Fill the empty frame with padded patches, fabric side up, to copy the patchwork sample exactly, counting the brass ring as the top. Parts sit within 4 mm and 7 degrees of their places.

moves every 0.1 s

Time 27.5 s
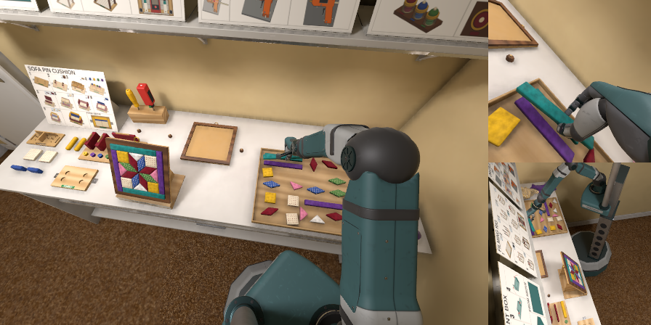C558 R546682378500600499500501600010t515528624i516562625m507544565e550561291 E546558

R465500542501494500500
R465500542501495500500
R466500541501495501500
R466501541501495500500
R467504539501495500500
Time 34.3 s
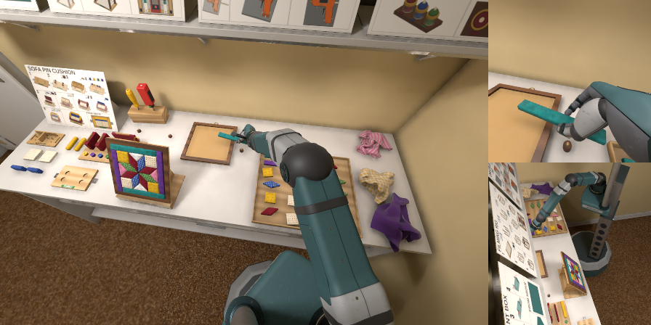C558 R493682400450584519535499594010t515528624i515562625m506544565e528580299 E546558

R449500478500492500500
R451501479500492500500
R455503481500493500500
R461506483500494501500
R467509486500495501500
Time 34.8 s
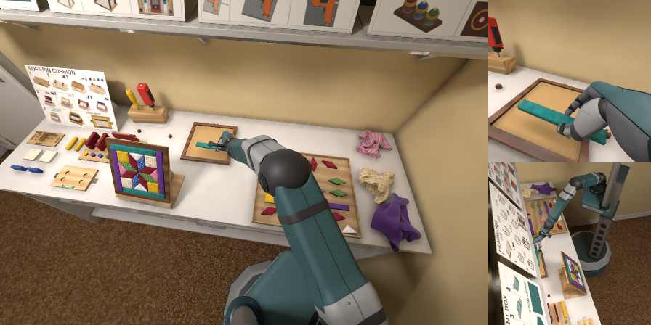C558 R466684389447584511520500598010t515528624i515562625m506544565e517581295 E546558

R475513489500496500500
R484517493500497500500
R492515496
R497511498
R499506499
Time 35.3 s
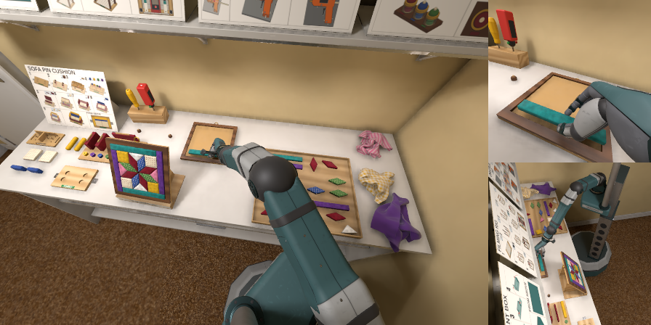C558 R458691385447584509516500599010t515528624i515562625m506544565e513587295 E546558

hold
hold
hold
R500503500
R500507500
R501507499
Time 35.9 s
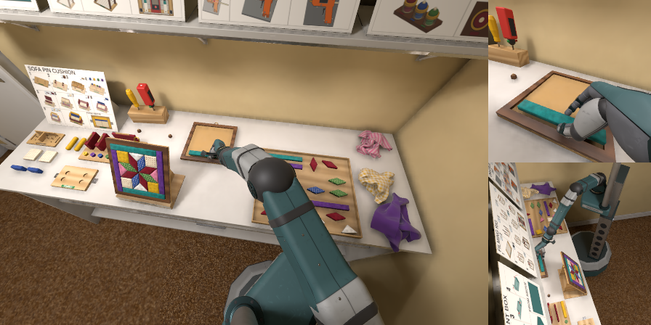C558 R458693385446584509516500599010t515528624i515562625m506544565e512589296 E546558

R502504498
hold
R501500499
hold
hold
Rt501506499i500495499
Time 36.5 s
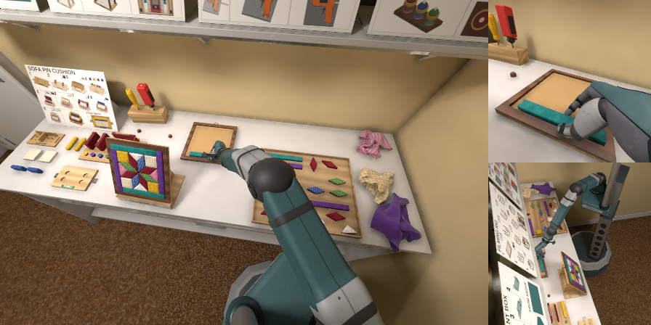C558 R458695385447584509516500599010t515528624i515562625m506544565e512589296 E546558

Rt500502500i500498500
Rt500499500i500501500
Rt500497500i500503500
Rt500495500i500505500
hold
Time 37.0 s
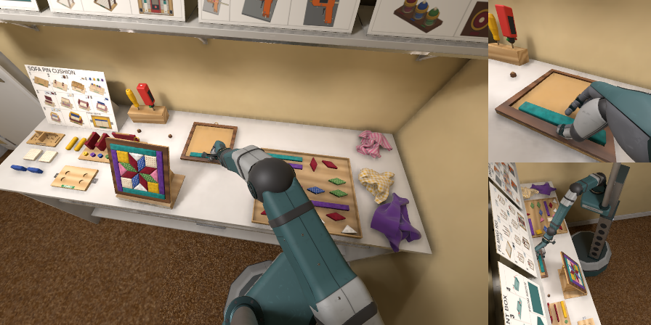C558 R458694385446584509516500599015t515525625i515566626m506544565e512589296 E546558

Rt500499500i500503500m500500502
hold
Rm500499507
hold
Rm500500505
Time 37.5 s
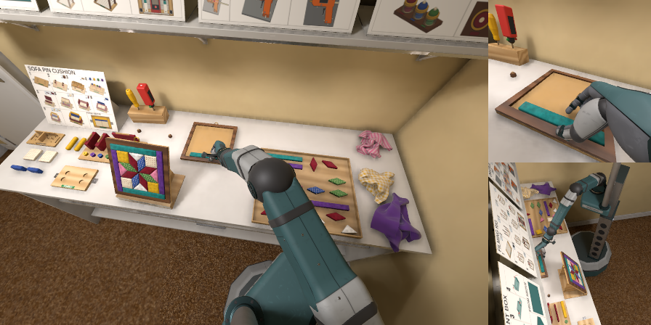C558 R458694385446584509516500599017t515524625i515569626m506543571e512589296 E546558

hold
Rm500500502
Rm500500502
hold
R500499500
R501492499
R503485498
R510480495499500498500
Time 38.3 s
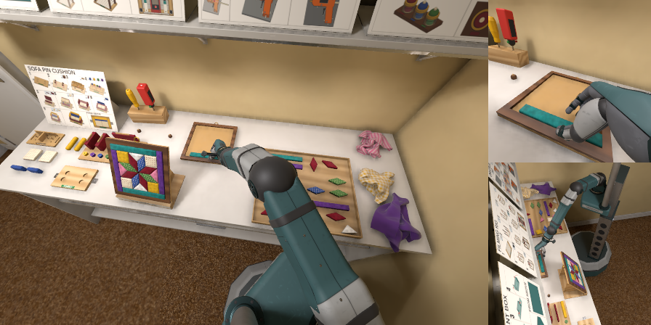C558 R459691384447584509516499599017t515524625i515569626m506543574e513586295 E546558

R520479490499500497500
R531483484499499495500
R540488480499499493500
R546494478498499492500
R548498476498499491500
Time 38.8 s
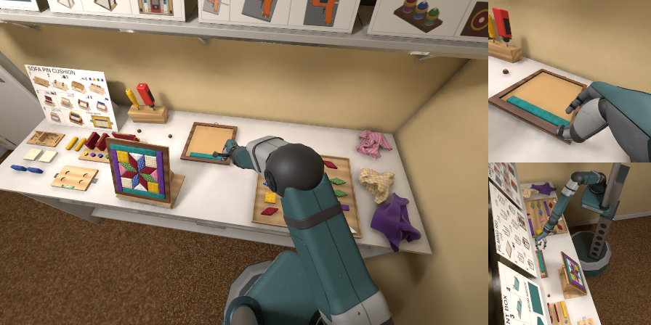C558 R477684376455589507515500599017t515524625i515569626m506543574e521570291 E546558

R549499476498498491500
R550500476498498491500
R550500476499499491500
R550500476499499492500
R550500476498499491500
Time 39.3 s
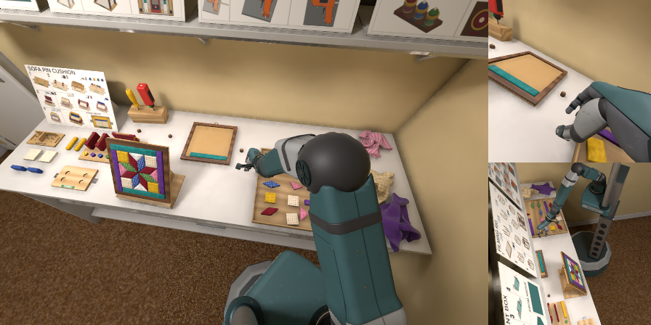C558 R504683362469595505513499599017t515524625i515569626m506543574e532559287 E546558

R550500476498498491500
R551500476499499491500
R551500476499499491500
R551501476498499491500
R551501476498499491500
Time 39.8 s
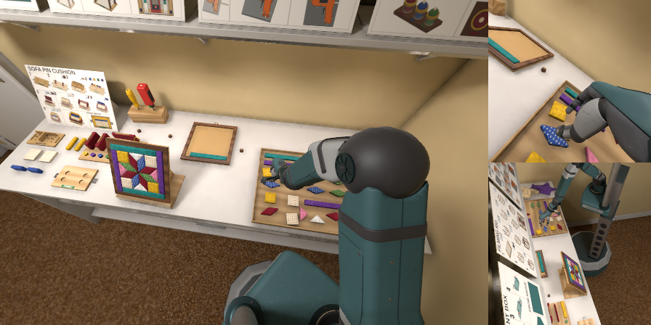C558 R531684349485599502510500599017t515524625i515569626m506543574e543552283 E546558

R551500477499500491500
R551500476499500492500
R551500476499501491500
R552500476499501491500
R552500476498501491500
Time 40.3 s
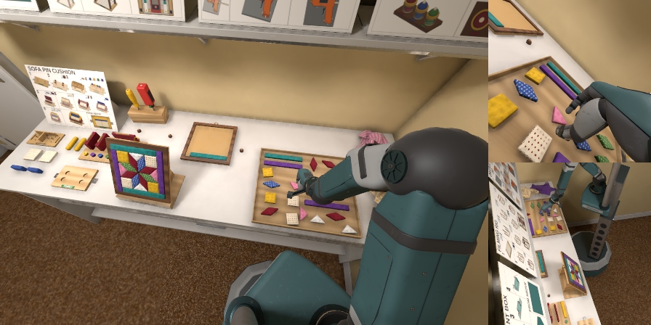C558 R558683335500600501511499599017t515524625i515569626m506543574e555547278 E546558

R551501476498502492500
R548503478499502492500
R543505480499502493500
R537509483499502494500
R530512487499502495500
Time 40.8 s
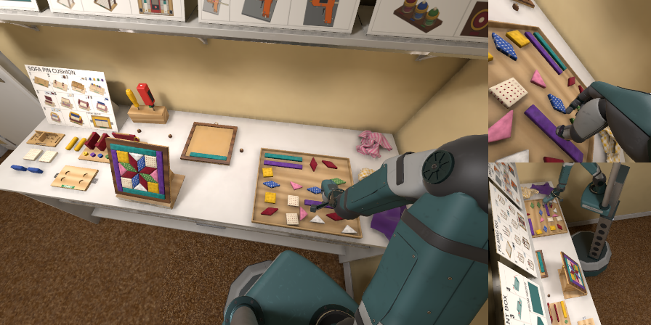C558 R579685325513599498514500599017t515524625i515569626m506543574e567548276 E546558

R521515490499501496500
R512515494
R506510497
hold
hold
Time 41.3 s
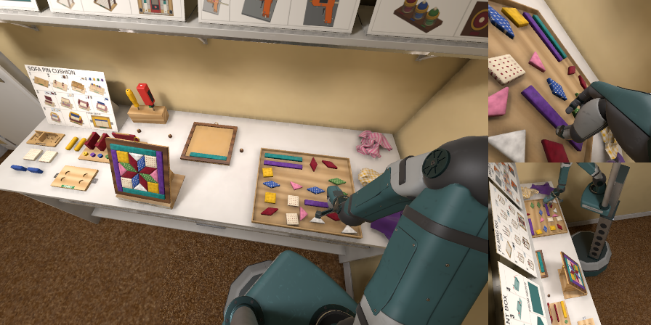C558 R587692321517598497515500599017t515524625i515569626m506543574e572552279 E546558

hold
hold
hold
R501500501
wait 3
R499506500
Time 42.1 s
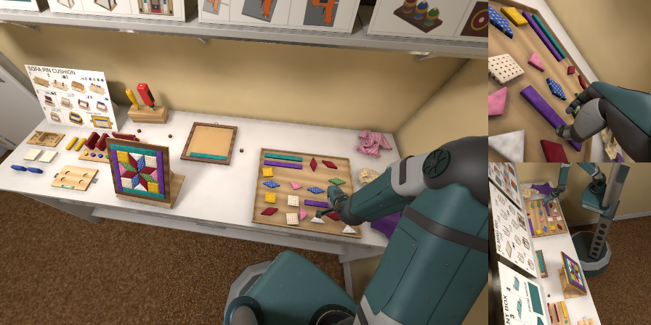C558 R587692322517598497515500599017t515524625i515569626m506543574e572552279 E546558

R499513500
R499515500
R499513500
R500507500
R500502500
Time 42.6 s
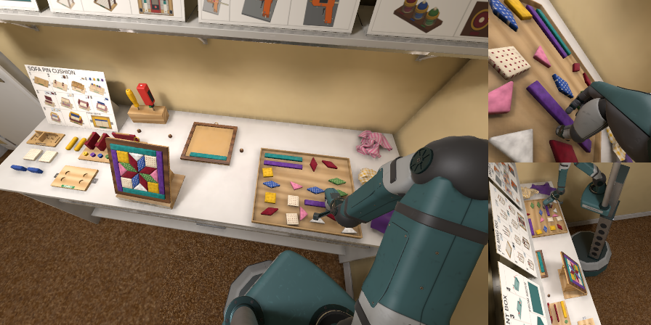C558 R587698322517598497515500599017t515524625i515569626m506543574e573558284 E546558

hold
Rt500506500i500493500
R500500500
Rt500506500i500493500
Rt500501499i500496499
Rt501505499i501493498m500500499
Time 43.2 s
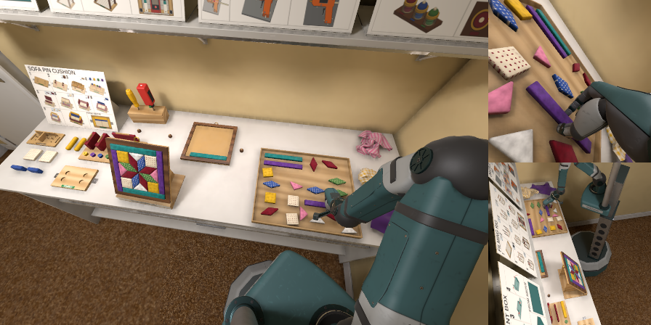C558 R587698322517598497515500599011t515528625i515563626m506543574e573558284 E546558

Rt501508498i502491497m500500497
R500499500i501493498
R500493500i501493498m500500497
R500485500m500500497
R498477501m500500497
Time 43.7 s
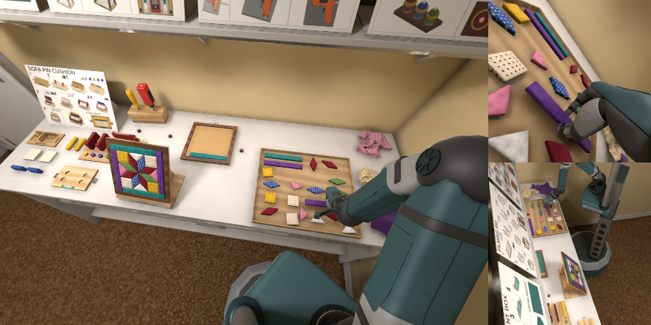C558 R587695322517598497515500599010t515528625i516562626m506543570e572555281 E546558

R493473503500498500500
R481475510500494500500m500500497
R468480517500491500500
R459487521500488500500
R454494523500487500500m500501498
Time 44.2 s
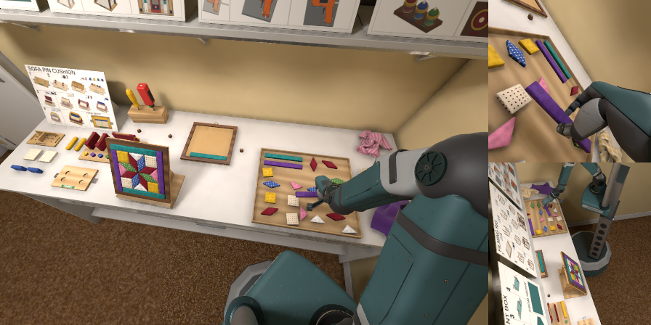C558 R575683328518598500502500600010t515528625i516562626m507543566e563546275 E546558

R452498525500487501500
R451500525500488501500
R450500524500488501500
R450500524500488501500
R450500524500489500500
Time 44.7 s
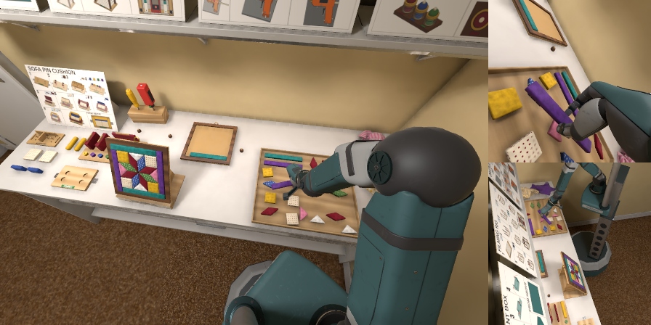C558 R547682343517598503477501597010t515528625i516562626m507544565e550548279 E546558

R450500525501489501500
R450500524501490501500
R451500524500490501500
R451500524500491500500
R450500524500491501500
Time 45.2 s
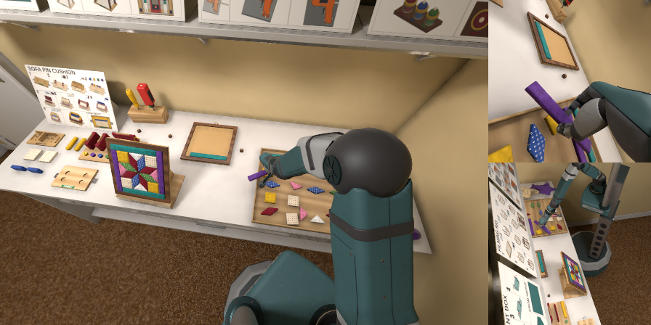C558 R522683357516598506459501591010t515528625i516562626m507544565e538554284 E546558

R451500523501492501500
R452501523501492501500
R454504522500493500500
R458509520500494500500
R468516515501495501500
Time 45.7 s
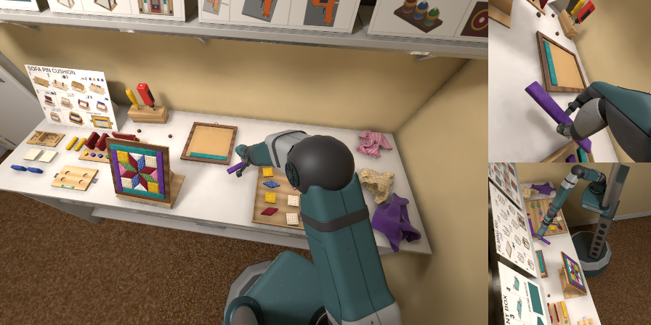C558 R498685369515599508448501585010t515528625i516562626m507544565e527563289 E546558

R478523510501497501500
R489526505
R496524501
R499519499
R500515499501499500500
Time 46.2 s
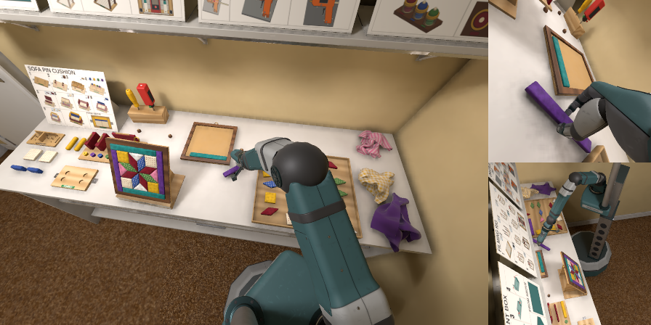C558 R494698371514599509446500584010t515528625i516562626m507544565e523574294 E546558

R500508500502497498500
R500502499503494496500
R499500498504491495500
R499500498505489494500
R499501498507488492500
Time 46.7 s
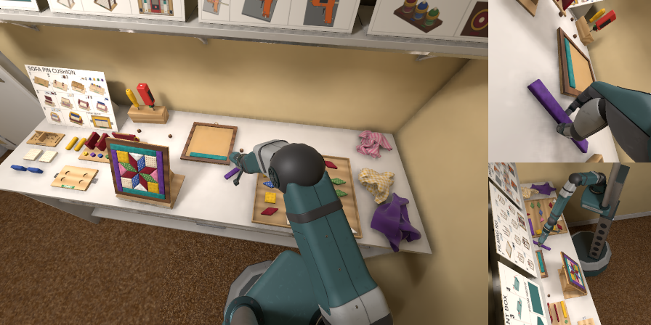C558 R494699371521596519434500575010t515528625i516562626m507544565e522575295 E546558

R499501498508487492500
R500501498508487492500
R500501498509488492500
R500501498508490494500
R500500498507492495500
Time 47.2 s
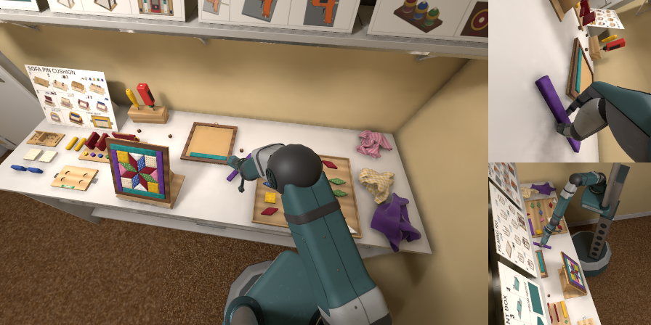C558 R494699371528588539419500559010t515528625i516562626m507544565e521576294 E546558

R500501498506493496500
R500500499506494496500
R500500499
hold
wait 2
Rt500504499i500497499
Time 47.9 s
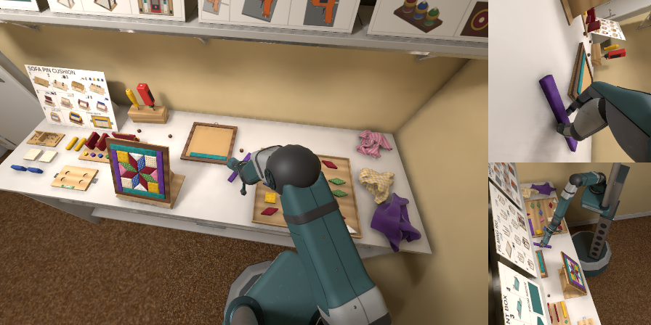C558 R494699371529584546416500554010t515528625i516562626m507544565e520576294 E546558

Rt501500500i500499500
Rt500498500i500502500
Rt500496500i500504500
Rt500495500i500507500m500500502
Rt500498500i500505500
Rm500498505
Rt500501500m500499507
